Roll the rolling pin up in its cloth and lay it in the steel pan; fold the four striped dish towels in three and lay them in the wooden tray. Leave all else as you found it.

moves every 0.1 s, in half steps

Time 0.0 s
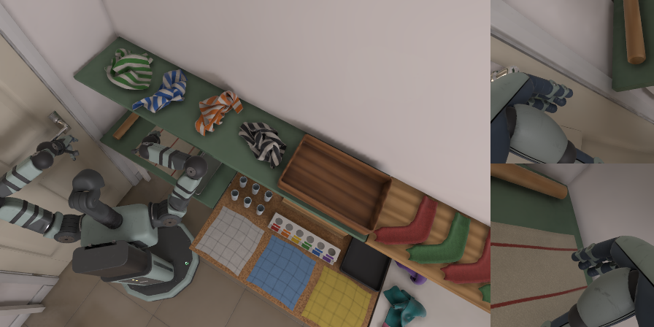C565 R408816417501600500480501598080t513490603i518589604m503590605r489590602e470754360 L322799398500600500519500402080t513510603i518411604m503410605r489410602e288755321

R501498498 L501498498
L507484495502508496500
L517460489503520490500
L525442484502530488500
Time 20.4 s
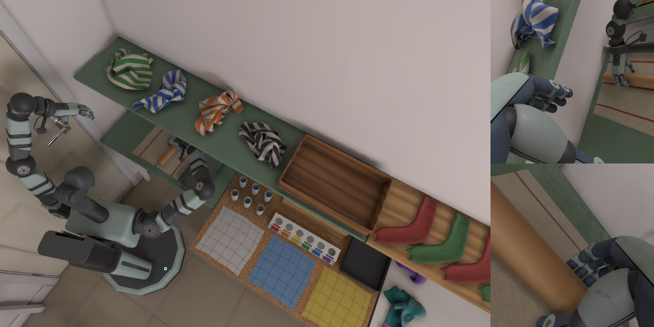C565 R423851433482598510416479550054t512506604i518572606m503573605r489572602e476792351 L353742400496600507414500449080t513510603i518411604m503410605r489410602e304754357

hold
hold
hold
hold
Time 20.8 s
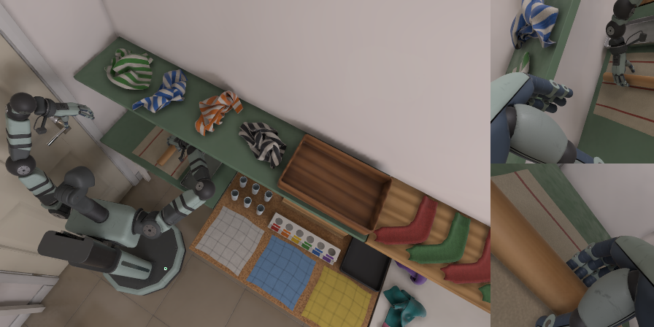C565 R423851433482598510416479550053t512506604i518572606m503572605r489572602e476792351 L353742400496600507414500449080t513510603i518411604m503410605r489410602e304754357

R500482500501500498500t500501500
R500462500
R498452499
R498456499
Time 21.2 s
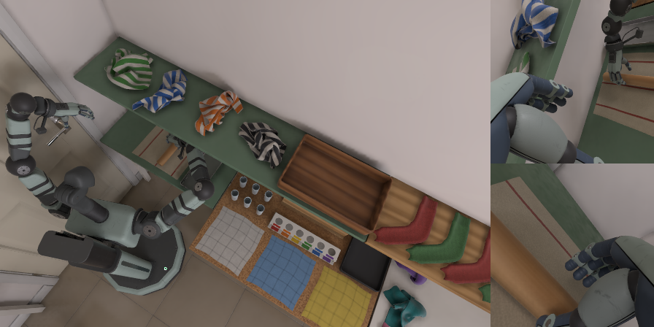C565 R423844433482598511416479550053t512506604i518572606m503572605r489572602e475790350 L353742400496600507414500449080t513510603i518411604m503410605r489410602e304754357

R498472499
hold
hold
hold
hold
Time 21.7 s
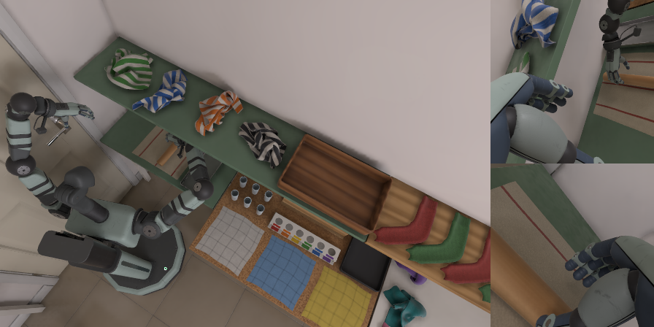C565 R423842433482598511416479550053t512507604i518572606m503572605r489572602e475789350 L353742400496600507414500449080t513510603i518411604m503410605r489410602e304754357

R519500485498502495500
R542500473496502491500
R549498467492500489500
R549500467492498489500
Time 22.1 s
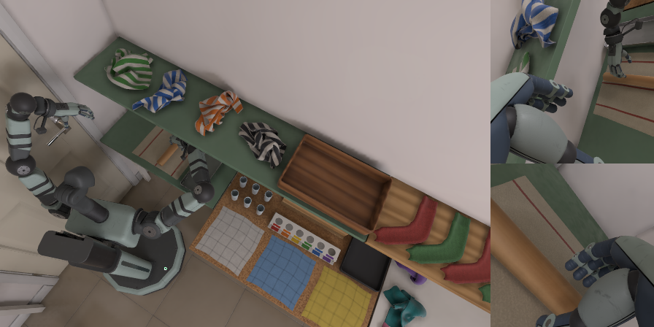C565 R430842429487599508416485551053t512507604i518572606m503572605r489572602e476787346 L353742400496600507414500449080t513510603i518411604m503410605r489410602e304754357

R547506471493500487500
R544514474493500487500
R535528478494500490500
R525540484495500493500
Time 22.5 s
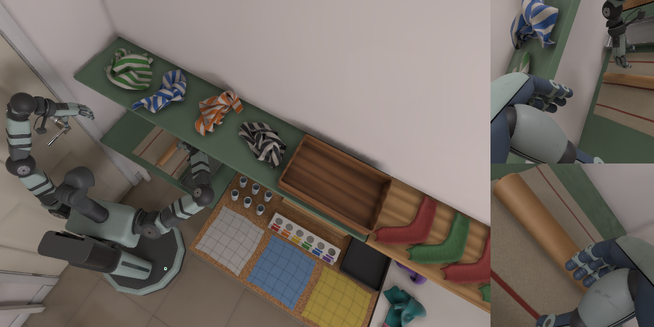C565 R440845423495600503415494552053t512507604i518572606m503572605r489572602e477785342 L353742400496600507414500449080t513510603i518411604m503410605r489410602e304754357

R512530491
hold
R499500497
hold
R498500499
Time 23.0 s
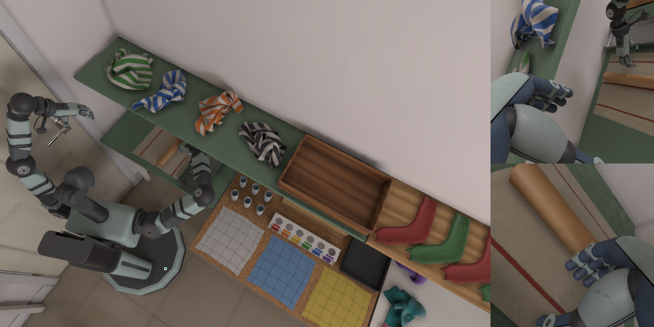C565 R442849422497600502415497552053t512507604i518572606m503572605r489572602e477786342 L353742400496600507414500449080t513510603i518411604m503410605r489410602e304754357

R497506501499500497500
R496512500
R496516498497500496500
R496514498497500496500
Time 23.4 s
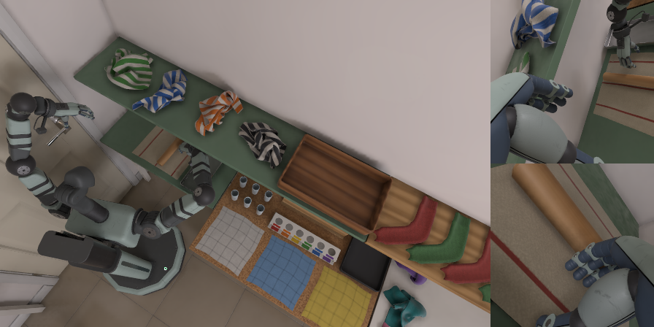C565 R441851422498600501414498552053t512507604i518572606m503572605r489572602e477786343 L353742400496600507414500449080t513510603i518411604m503410605r489410602e304754357

R498508499
R498502499501500498500
hold
hold
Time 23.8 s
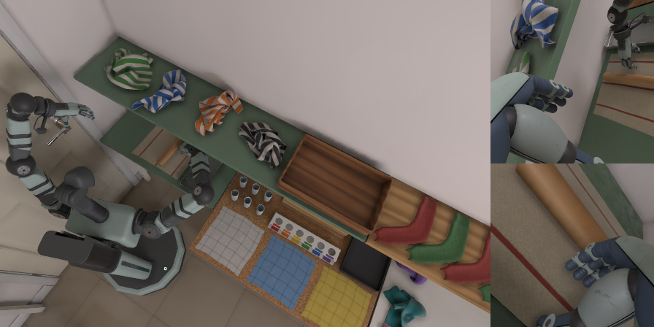C565 R441853422500600501414500552053t512507604i518572606m503572605r489572602e476786344 L353742400496600507414500449080t513510603i518411604m503410605r489410602e304754357

hold
R498502499
R498506499
R498508499
R498506499
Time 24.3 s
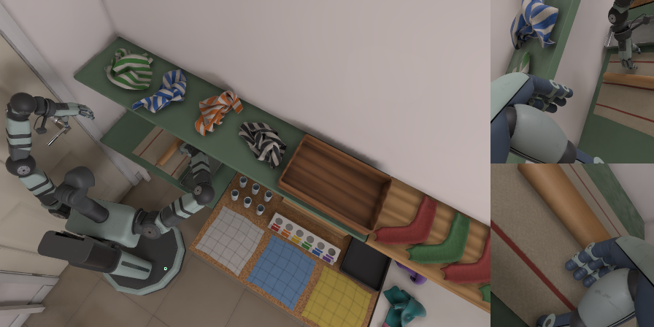C565 R441855422500600501414500552053t512507604i518572606m503572605r489572602e476787344 L353742400496600507414500449080t513510603i518411604m503410605r489410602e304754357

R498506499
R499508497
R499508497
R498498499t501500500
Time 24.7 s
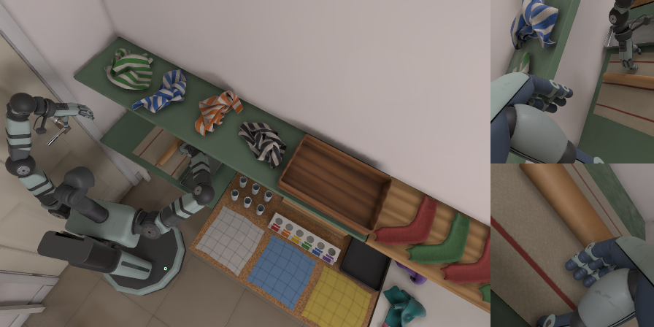C565 R441855422500600501414500552053t512506604i518572606m503572605r489572602e477787344 L353742400496600507414500449080t513510603i518411604m503410605r489410602e304754357

hold
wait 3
Rt500501500
Rt500503500i500499500m500498500r500498500
R498502499t500505500i500496500m500495500r500495500
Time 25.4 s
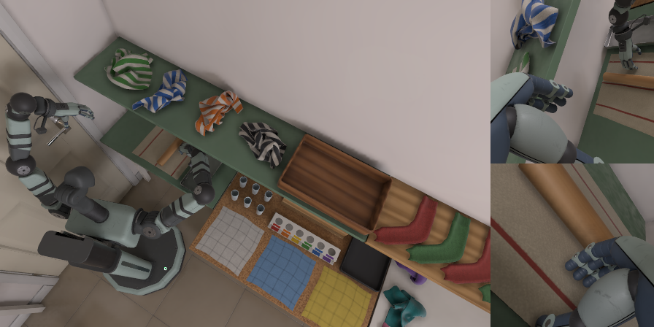C565 R441855422500600501414500552052t513507604i518572606m503571605r489572602e476787344 L353742400496600507414500449080t513510603i518411604m503410605r489410602e304754357

R496504500t500505500
R495506502498500499500t500505500i500496500m500495500r500495500
R494506503t500505500i500495500m500495500r500495500
R494506503t500505500i500495500m500495500r500495500
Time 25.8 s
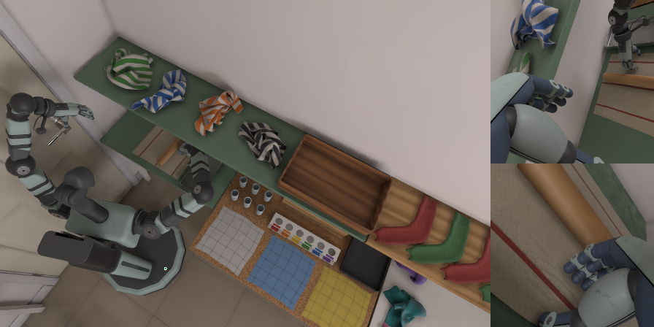C565 R440855423501600500414500552044t512510604i518567605m503566605r489566602e476787345 L353742400496600507414500449080t513510603i518411604m503410605r489410602e304754357

R493506501t500505500i500495500m500495500r500495500
R495506502i499495500m500495500r500495500
R495506502t501505500i499495500m500495500r500495500
R495508502i500494500m500495500r500495500
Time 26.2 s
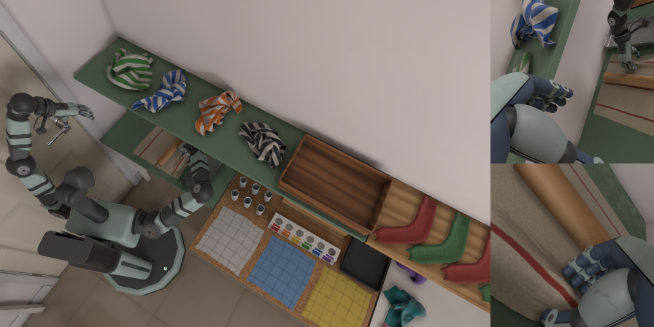C565 R439855424500600500414500552036t512513604i518562605m503560605r489560602e475786346 L353742400496600507414500449080t513510603i518411604m503410605r489410602e304754357

R495506502t500505500i500494500m500495500r500495500
R495506502t500505500i500494500m500495500r500495500
R495508502t500505500i500494500m500495500r500495500
R496508500t500505500i500494500m500495500r500495500
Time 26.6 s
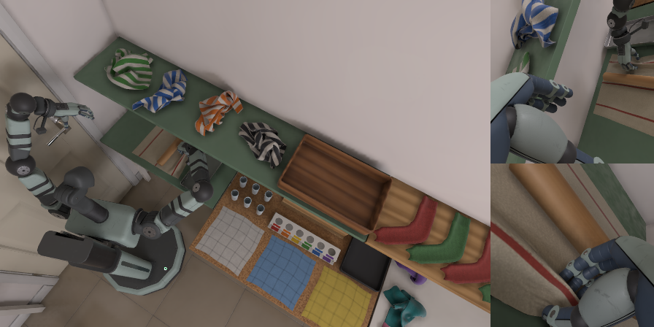C565 R438855424500600500414500552025t512517605i518555606m503554605r489554602e475786347 L353742400496600507414500449080t513510603i518411604m503410605r489410602e304754357

R496508500t500506500i500494500m500495500r500495500
R496506500t500506500i500493500m500495500r500495500
R496506500t501506500i500493500m500494500r500495500
R496508500t501506500i500492499m500494500r500495500
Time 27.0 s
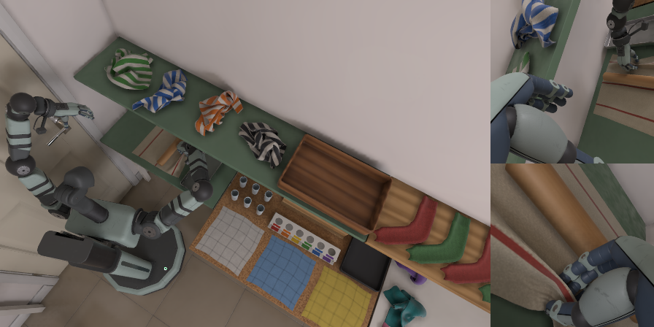C565 R437855425500600500414500552013t512522605i518549606m503548606r489547602e474786348 L353742400496600507414500449080t513510603i518411604m503410605r489410602e304754357

R496508500t500506500i500492499m500494500r500494500
R496506498t500506500i500492499m500494500r500494500
Rt500507499i500493498m500494499r500494500
R499508497t500507499m500495499
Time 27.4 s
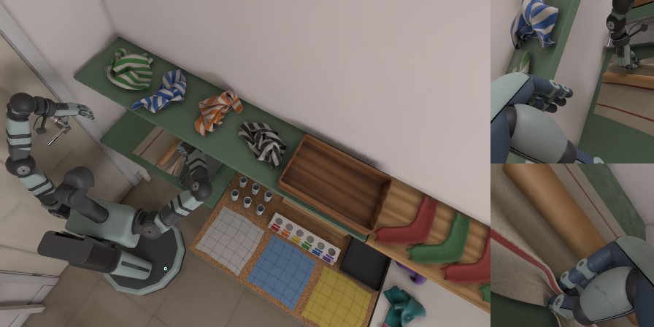C565 R436855425500600500414500552002t512527605i518542606m503542606r489541603e474786348 L353742400496600507414500449080t513510603i518411604m503410605r489410602e304754357

Rt500503499m500499499
Rt502516495i499492497m501495498
R501506498t503527489i497486493m501492496
Rt504534483i497482490m501490494
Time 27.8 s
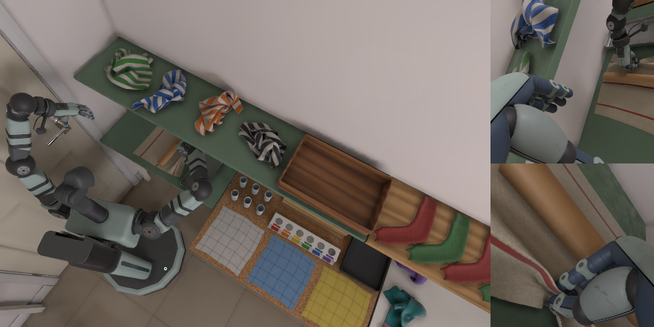C565 R436855426501600500414500552000t512528605i519540605m503540606r489538603e474786349 L353742400496600507414500449080t513510603i518411604m503410605r489410602e304754357

R499506497499500502500t504533484
Ri496481490
hold
Rt504532484
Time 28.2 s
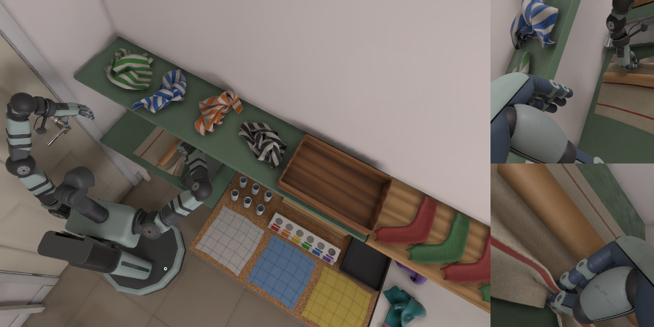C565 R436855426500600500414500552000t513529605i518540605m504540605r489538603e474786348 L353742400496600507414500449080t513510603i518411604m503410605r489410602e304754357

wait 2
R497496496
R495486497
R494476499
R493472501
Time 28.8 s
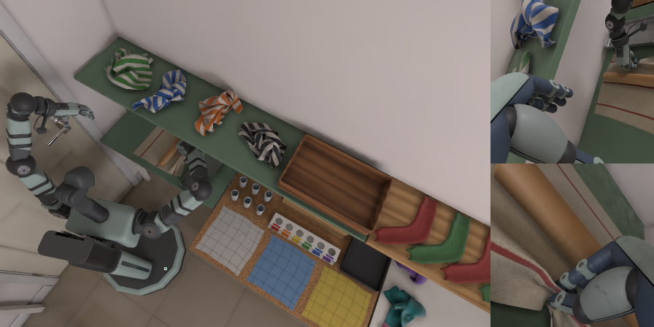C565 R435854426500600500414500552000t513529605i518540605m504540605r489538603e473785348 L353742400496600507414500449080t513510603i518411604m503410605r489410602e304755357

R489474503499500497500
R486478504497500496500
R486478506497500496500
R485478508497500496500
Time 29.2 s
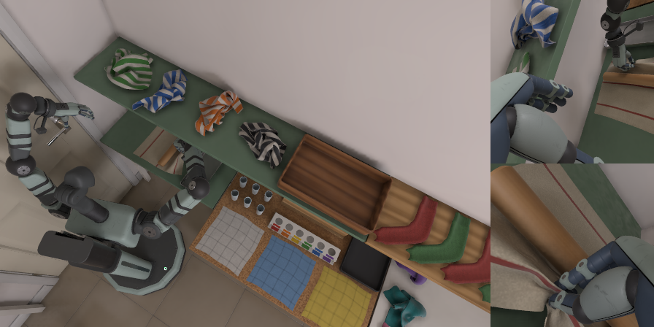C565 R433848427502600498414502552000t513529605i518540605m504540605r489538603e471782349 L353742400496600507414500449080t513510603i518411604m503410605r489410602e304754357

R482480508
R482482508497498496500
R481486510498500495500m500490495
R478488511498500495500
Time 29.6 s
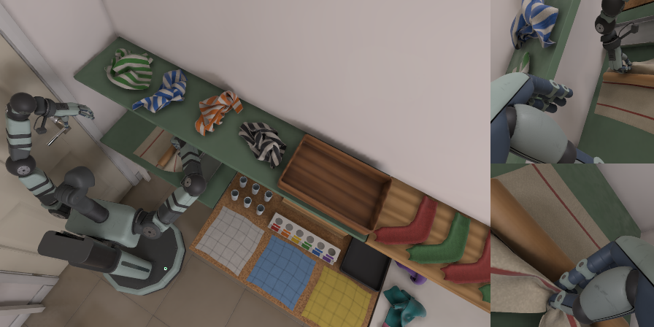C565 R430845429505600497414506551000t513529605i518540605m504540605r489538603e466780352 L353742400496600507414500449080t513510603i518411604m503410605r489410602e304754357

R476488510497500496500
R479488509497500496500m501490494
R488492505t504533484
hold
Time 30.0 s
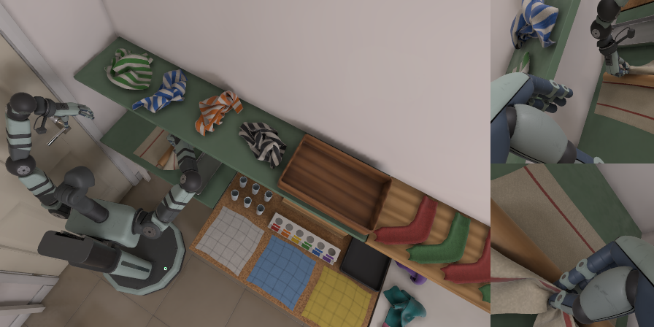C565 R426843431507600495415509551000t513529605i518540605m503539605r489538603e462778355 L353742400496600507414500449080t513510603i518411604m503410605r489410602e304754357

hold
Rm502491495
R498498499
R489498503499500497500
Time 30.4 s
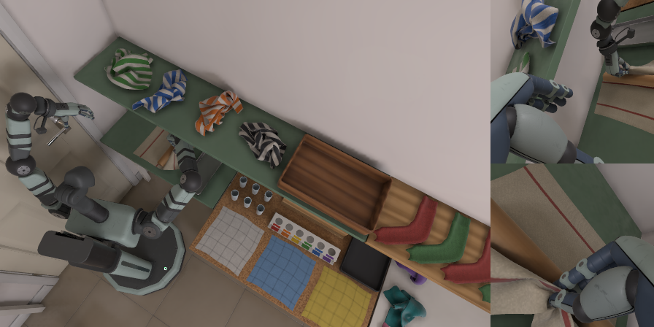C565 R426843431507600495415509551000t513530605i518541605m503539605r489538603e462778355 L353742400496600507414500449080t513510603i518411604m503410605r489410602e304754357

R481498510
R475498514497500496500
R475498512497500496500
R475498512497500496500
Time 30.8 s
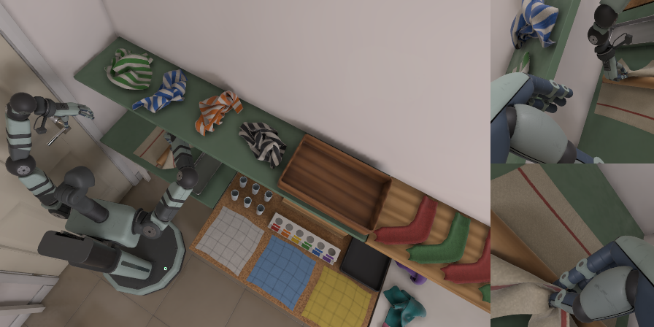C565 R422843433509599494415511551000t513530605i518541605m503539605r489538603e458777358 L353742400496600507414500449080t513510603i518411604m503410605r489410602e304754357

R475500512499500497500
R475500512499500497500
R477500513499500497500
R477502513497500496500
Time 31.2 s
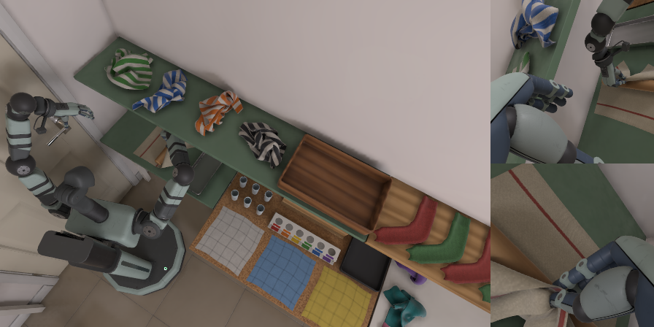C565 R417843436512599493415514551000t513530605i518541605m503539605r489538603e454777362 L353742400496600507414500449080t513510603i518411604m503410605r489410602e304754356

R475502512
R476504510499500497500
R478506511
R478508511499500497500
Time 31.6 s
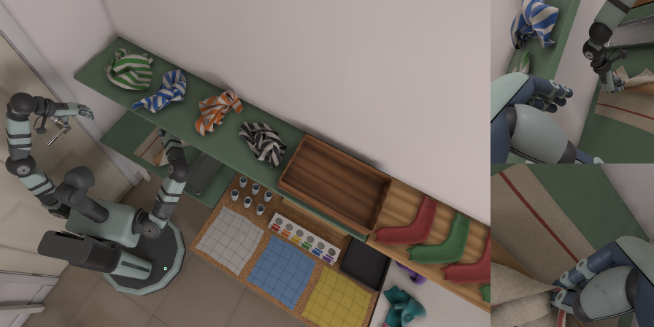C565 R412844439514599491415516551000t513530605i518541605m503539605r489538603e449777366 L353742400496600507414500449080t513510603i518411604m503410605r489410602e304754356

R481508510499500497500
R487504507
hold
R499500497
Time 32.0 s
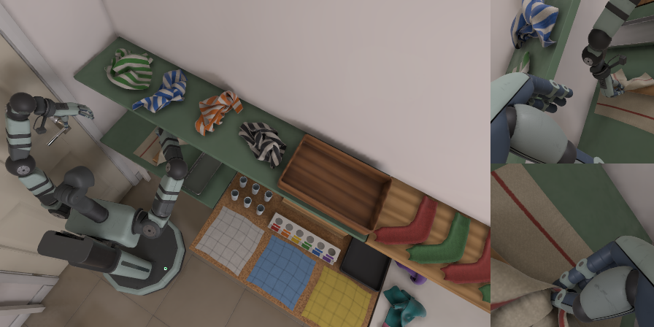C565 R409845441515598491416518551000t513530605i518541605m503539605r489538603e446778368 L353742400496600507414500449080t513510603i518411604m503410605r489410602e304754356

hold
hold
R498506499
R497510501
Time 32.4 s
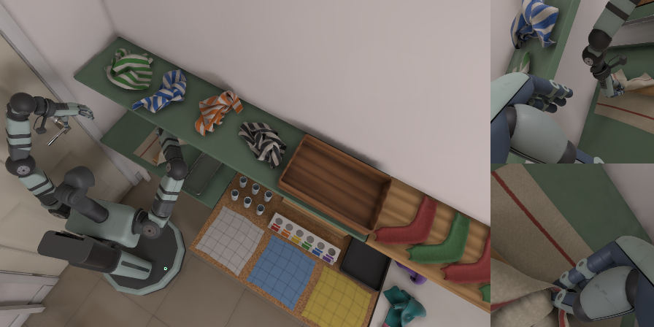C565 R409845441515598491416517551000t513530605i518541605m503539605r489538603e446778368 L353742400496600507414500449080t513510603i518411604m503410605r489410602e304754356

R495514502
R495514502
R498514499m501490494
hold
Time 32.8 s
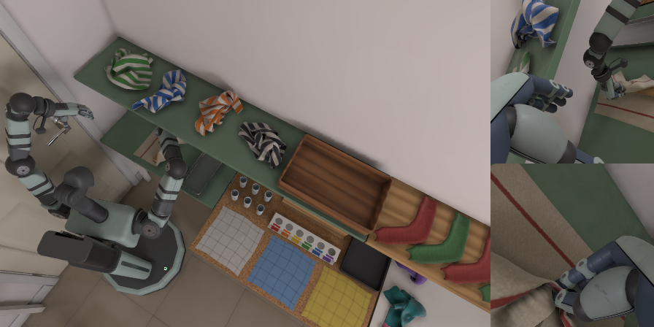C565 R408847442515598491415517550000t513530605i518541605m503539605r489538603e446779369 L353742400496600507414500449080t513510603i518411604m503410605r489410602e304754356

hold
hold
R503508499
R500508500t502522490i498489494m500498497r499506501
R498508499t500503498i499506500m499512500r499513501
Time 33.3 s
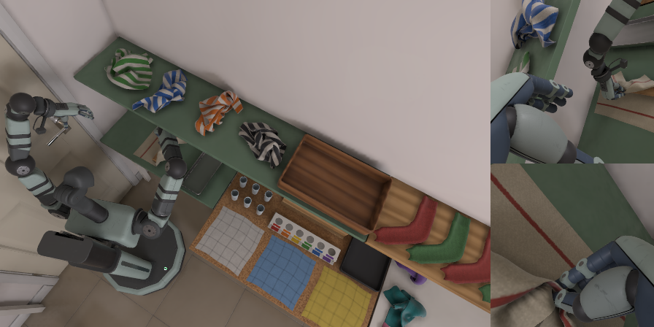C565 R408847442515598491415518550000t513530605i518541605m504539605r489538603e445779370 L353742400496600507414500449080t513510603i518411604m503410605r489410602e304754357

R497506501t500488500i500518500m500518500r499518500
R497504501t500484501i499519500m501516500r500517499
R497500501t500481501m501514500r501511499
R496500500t500486500i499506500m500507500r501507499
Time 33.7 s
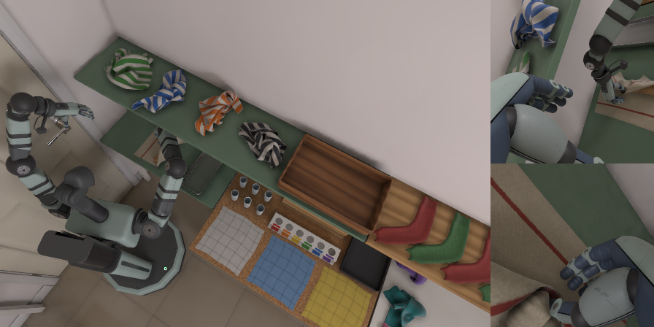C565 R407848443515598491416518551026t513520604i518561606m504558605r489559602e445779370 L353742400496600507414500449080t513510603i518411604m503410605r489410602e304754357

R495500502t500489500i500501500r501503500
R495500502t500493500
R496500500
R496500500t500498500
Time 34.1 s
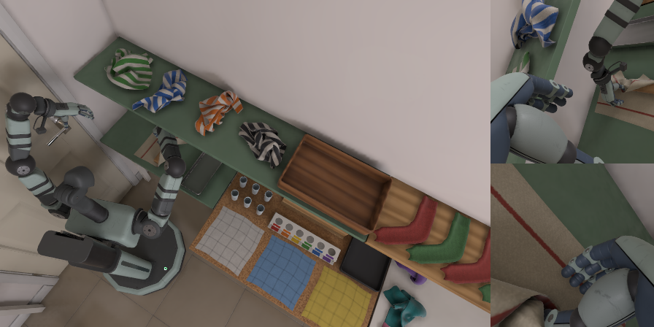C565 R406848443515598491416518550037t512512604i518562606m503562605r490562602e444780371 L353742400496600507414500449080t513510603i518411604m503410605r489410602e304754356

R496500500t500501500
R497500501
Rt500503500
Rt500503500
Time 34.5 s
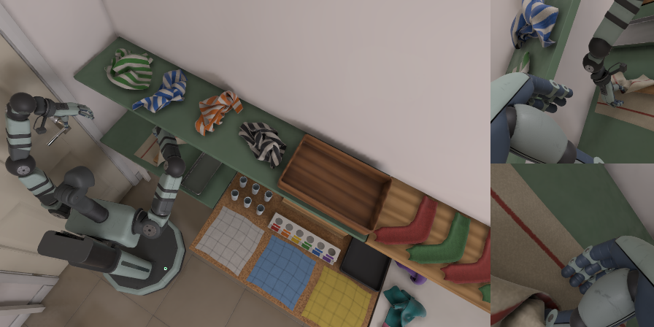C565 R405848444515598491416518550037t512512604i518562606m503562605r490562602e443780371 L353742400496600507414500449080t513510603i518411604m503410605r489410602e304754356

Rt500503500
Rt500503501
hold
R501494498t500502500
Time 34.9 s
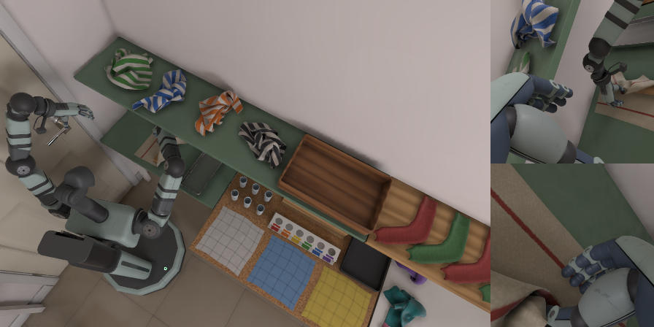C565 R405848444515598491415517551033t512516605i518562606m503562605r490562602e443780371 L353742400496600507414500449080t513510603i518411604m503410605r489410602e304754356

R501472498503500506500
R503452495506500510500
R512452482507500513500
R523466469507500513500
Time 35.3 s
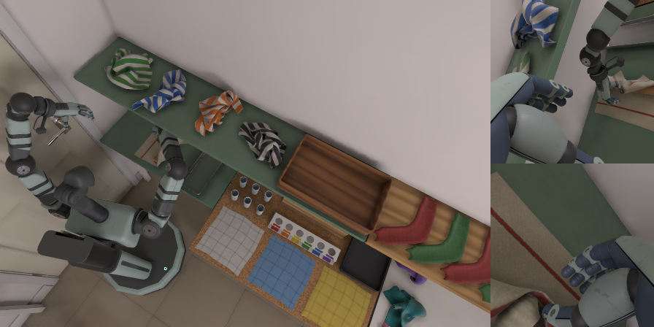C565 R406841443509599494415511551031t513517604i518562606m503562605r490562602e447778367 L353742400496600507414500449080t513510603i518411604m503410605r489410602e304754356

R531476460509500514500e564502457
R536482454508500511500e567506452
R542490452506500510500
R542496455505500507500
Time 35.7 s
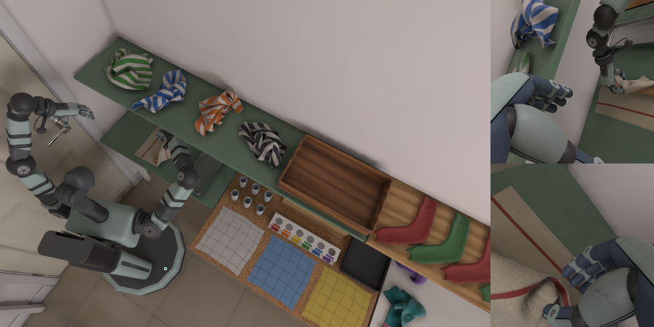C565 R413837434500600500414500551031t513517604i518562606m503562605r490562602e461778357 L353742400496600507414500449080t513510603i518411604m503410605r489410602e304755357

R542502456503500506500
R543504457503500506500
R544504456503500506500
R542502459
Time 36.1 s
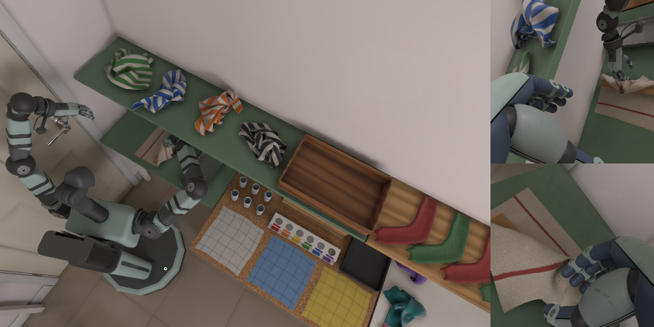C565 R423838425495600503414495551031t513517604i518562606m503562605r490562602e471781346 L353742400496600507414500449080t513510603i518411604m503410605r489410602e304755357

R526500473501500503500
hold
R498500499
hold
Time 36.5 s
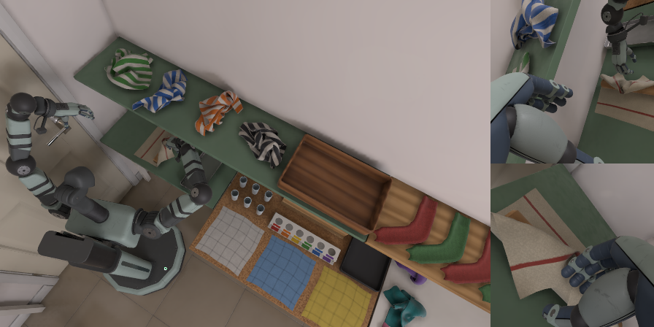C565 R426838422494600503415493551031t513517604i518562606m503562605r490562602e474782343 L353742400496600507414500449080t513510603i518411604m503410605r489410602e304755357

hold
hold
R497502496500514500500t500503500i500495500m500496500r500496500
R496504495498530499500i500497500m500499500
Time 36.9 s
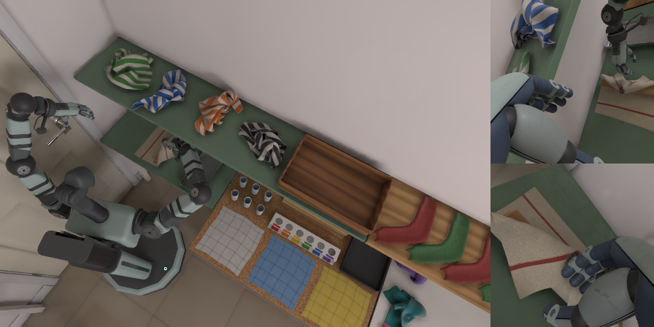C565 R426839422494600503416493555030t513518604i518561606m503561605r490561602e474782342 L353742400496600507414500449080t513510603i518411604m503410605r489410602e304755357

R494504494498536499500t501513497i500492498m500496499
R493504496498536499500t500501500i500498500m500498500
R495506497498536499500t500504499i500496499r500499500
R495506497498538499500t501511497i500493498m500496499
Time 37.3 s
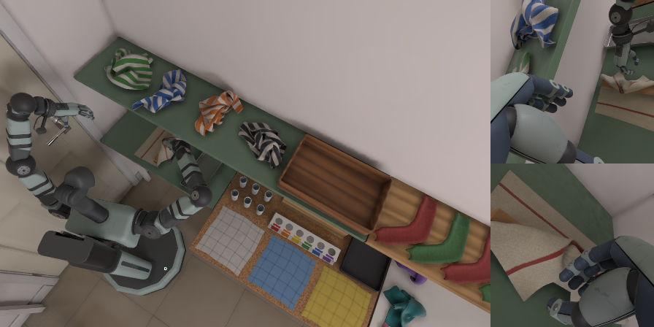C565 R425840421496600503434495575020t513524604i518555605m503558605r490558602e474781340 L353742400496600507414500449080t513510603i518411604m503410605r489410602e304755357

R493504496498536499500t500498501i500502500m500499500
R493504496498536499500i500504501
R493506496498536499500
R494506494498536499500
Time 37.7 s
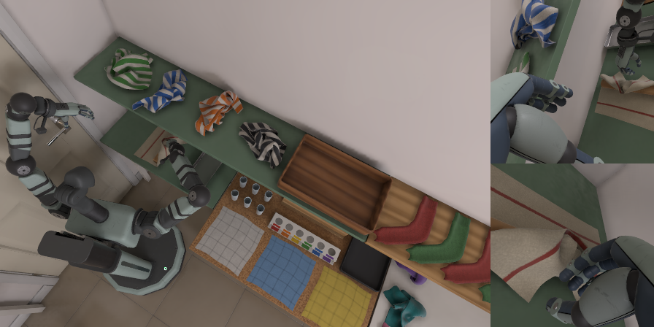C565 R424841421497600503456496590020t513523604i518556605m503556605r490557602e472778339 L353742400496600507414500449080t513510603i518411604m503410605r489410602e304755357

R496506495496536498500
R495504497496538498500e476482515
R493504496498536499500
R493506496498536499500
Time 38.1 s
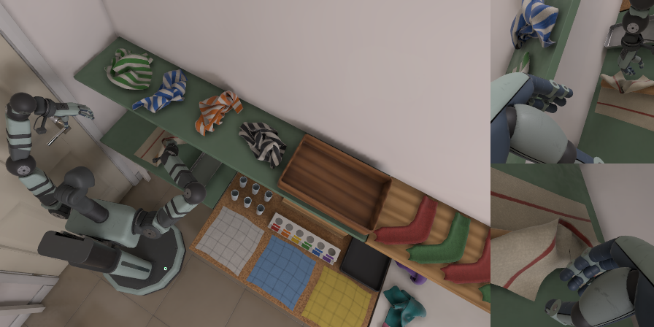C565 R423843420499600501482499598022t513522605i518557605m503557605r490557602e468775341 L353742400496600507414500449080t513510603i518411604m503410605r489410602e304755357

R493506496498536499500
R493508496498538499500
R493512496498536499500
R492518498498536499500
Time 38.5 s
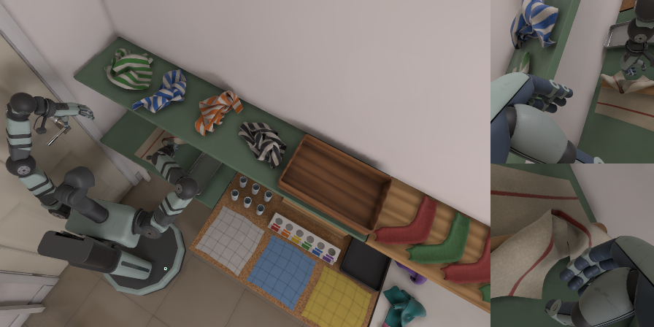C565 R422845420500600500509500600022t513522605i518557605m503557605r490557602e459770345 L353742400496600507414500449080t513510603i518411604m503410605r489410602e304755357

R490524501500536500500
R487530502500536500500
R486530504500536500500
R489528503500534500500
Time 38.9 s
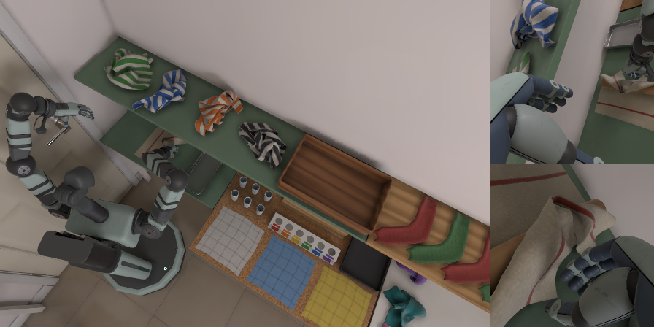C565 R420851420500600500534500594022t513522605i518557605m503557605r490557602e448767353 L353742400496600507414500449080t513510603i518411604m503410605r489410602e304755357

R493518501500522500500
hold
hold
R501498498
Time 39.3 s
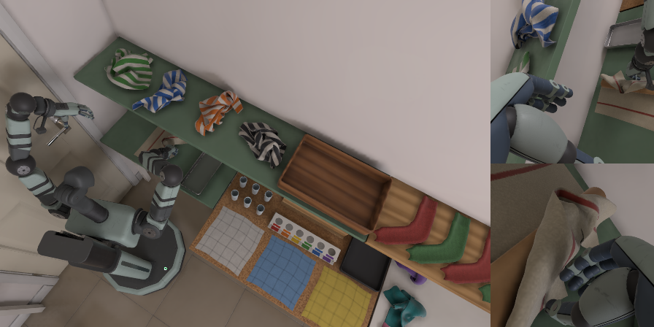C565 R419853421500600500543500590022t513522605i518557605m503557605r490557602e444767356 L353742400496600507414500449080t513510603i518411604m503410605r489410602e304755357

hold
R500504500
R501508498
R499510497
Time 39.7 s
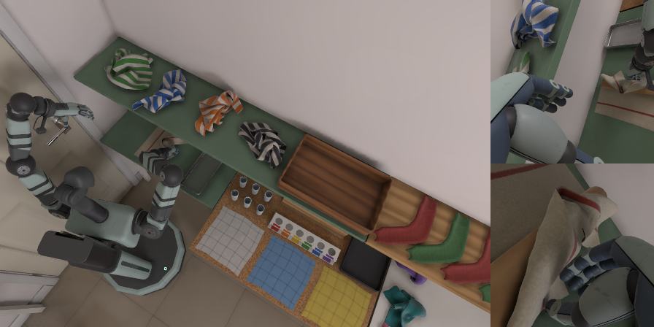C565 R419854421500600500543500590022t513522605i518557605m503557605r490557602e444767356 L353742400496600507414500449080t513510603i518411604m503410605r489410602e304755357

R498510499
R498510499
R500510500
R501498498m500501500
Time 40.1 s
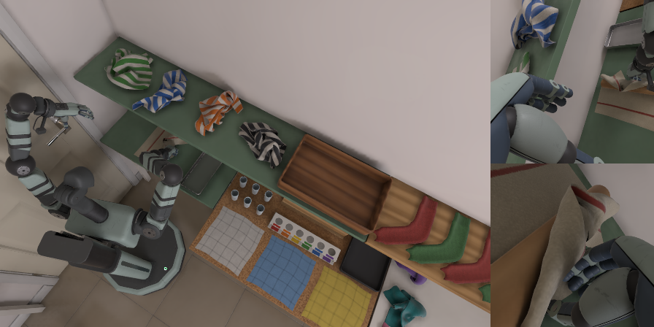C565 R419855421500600500543500590022t512522604i518556605m503556605r490557602e444768357 L353742400496600507414500449080t513510603i518411604m503410605r489410602e304755357

hold
hold
R499500497
hold
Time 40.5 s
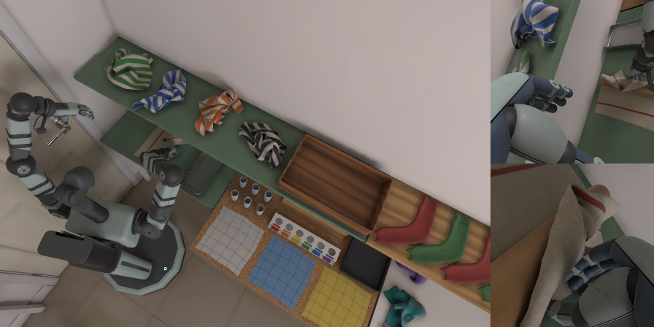C565 R419855421500600500543500590022t513522605i518557605m503557605r490557602e444768357 L353742400496600507414500449080t513510603i518411604m503410605r489410602e304755357

hold
R501500498500502500500t500503500i500498500m500497500r500497500
R501502498t500505500i500496500m500496500r500495500
R499504497t500505500i500496500m500496500r500495500
